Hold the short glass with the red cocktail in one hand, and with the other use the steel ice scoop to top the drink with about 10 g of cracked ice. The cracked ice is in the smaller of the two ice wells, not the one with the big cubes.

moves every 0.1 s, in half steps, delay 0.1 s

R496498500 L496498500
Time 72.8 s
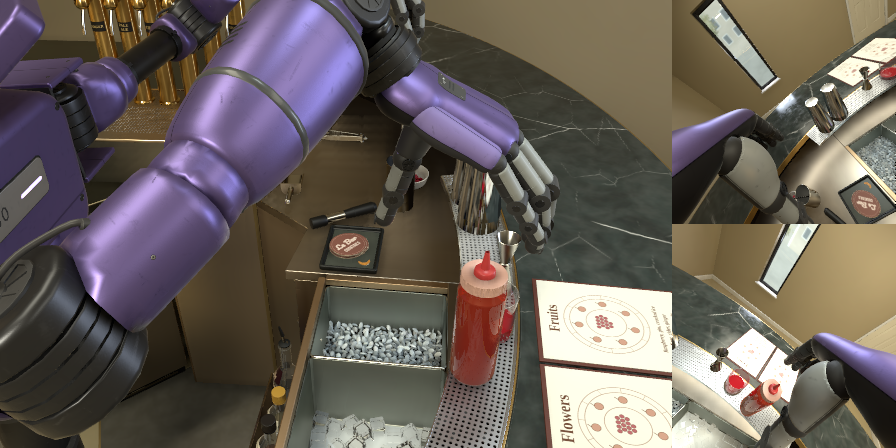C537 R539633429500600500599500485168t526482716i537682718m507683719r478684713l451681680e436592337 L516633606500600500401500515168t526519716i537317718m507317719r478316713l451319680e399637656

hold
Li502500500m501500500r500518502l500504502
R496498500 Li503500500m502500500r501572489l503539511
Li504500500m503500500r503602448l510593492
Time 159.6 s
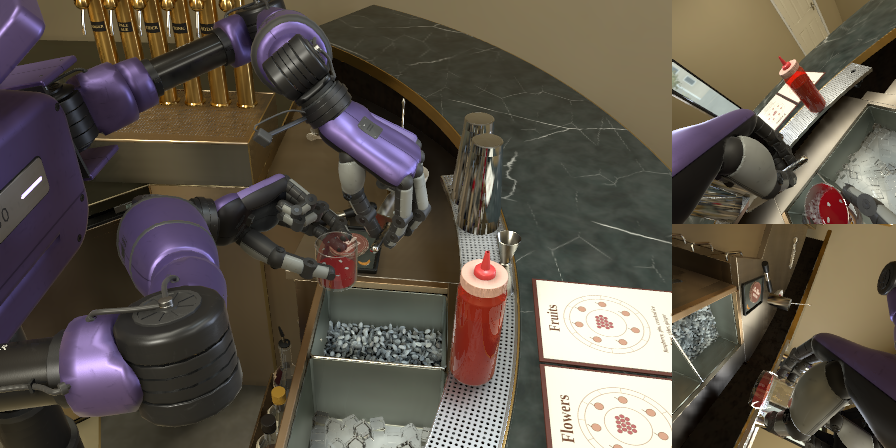C537 R492696491590537475526501597074t526529718i542629719m511629719r482575598l461573589e450629367 L517679485507599507407504537010t526437718i542402720m511401719r482425598l461427589e452625614

R489500537e503524517 L461494446501468503500e550478409
R487500536e501524516 L463494447503470504500
R489502532e501522512 L463496447502468505500
R491500529e501520507 L462494449502468505500
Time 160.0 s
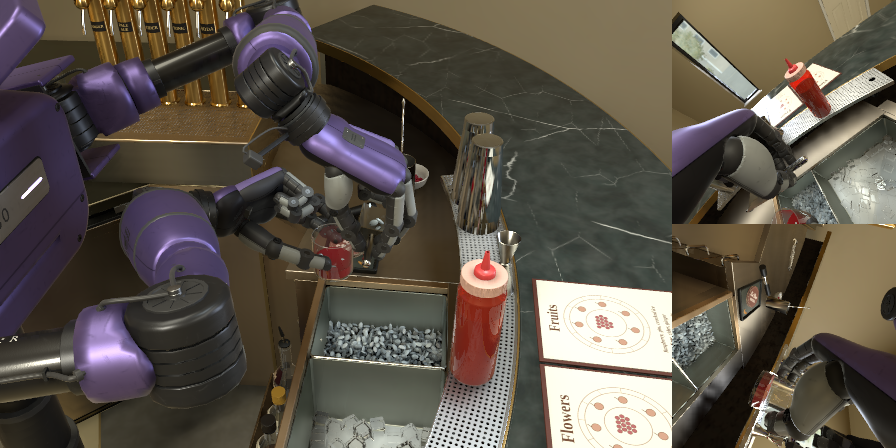C537 R491696499590536475526501596074t526529718i542629719m511629719r482575598l461573589e450632375 L510678474503600506401503513010t526437718i542402720m511401719r482425598l461427589e460619598

R491500524e502520501 L462496449502470505500
R493498519 L467496453502472505500e526472413
R494498513 L472496462502478505500e515466427
R494498508 L477496474503484504500e510476447
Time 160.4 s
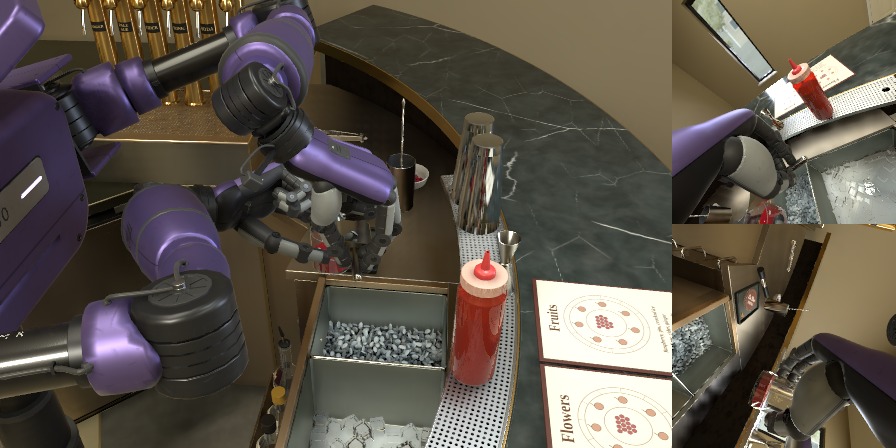C537 R490697503590536476526500597074t526529718i542629719m511629719r482575598l461573589e450634381 L503678463499600504401499487010t526437718i542402720m511401719r482425598l461427589e467610577

R496496505 L484494483501490503500e504478464
L488496488501494503500e502484477
Le502496486
L495498497
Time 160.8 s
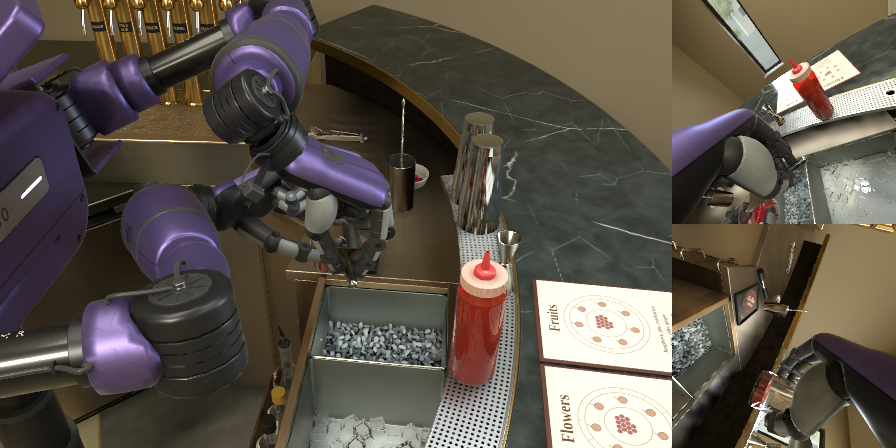C537 R489697504590536476525500597074t526529718i542629719m511629719r482575598l461573589e450634381 L501677460498600505402499481010t526437718i542402720m511401719r482425598l461427589e466605573

hold
hold
hold
hold
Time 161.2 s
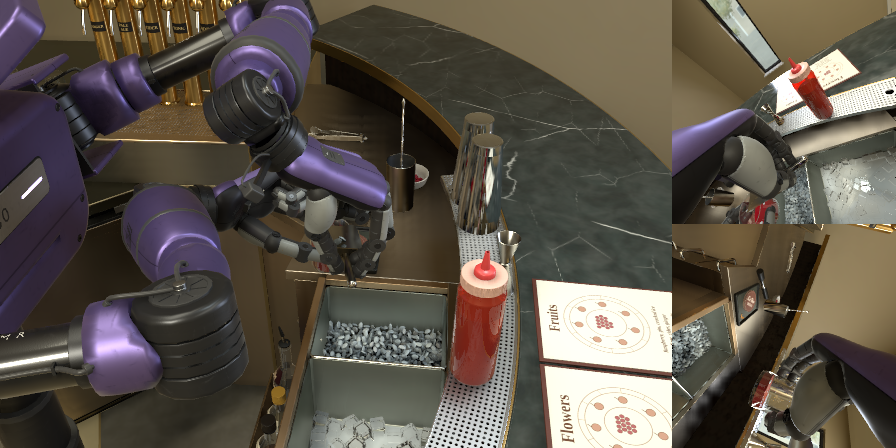C537 R490697504590536477525500597074t526529718i542629719m511629719r482575598l461573589e450634380 L501677460497600505402498481010t526437718i542402720m511401719r482425598l461427589e466604572

hold
L494498499
hold
hold
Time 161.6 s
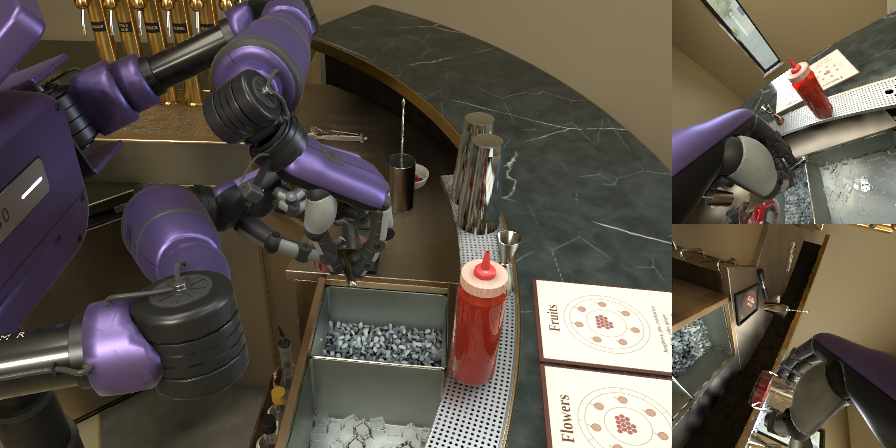C537 R490697504590536477525500597074t526529718i542629719m511629719r482575598l461573589e450634380 L500677460497600505402498481010t526437718i542402720m511401719r482425598l461427589e466604572

hold
L496498505498500499500
L495498511494500499500
L494496522490500498500
